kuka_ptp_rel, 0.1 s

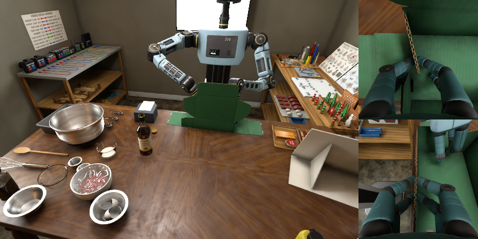R joints 80 47 -111 108 107 -28 41, 406 -23 944, 2 70 -72, 100 0 2, 0, tips 19 -9 131, 19 3 128, -19 3 130, -19 -9 131. L joints 28 21 -45 103 21 -93 136, 488 102 917, 34 0 -94, -1 -100 0, 0, tips 20 4 130, 19 -9 130, -19 -30 132, -19 30 132. Torso joints 793. Base. Camera 1476 -8 1581, -81 -17 -56, -20 98 -1

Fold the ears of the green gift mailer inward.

; hold
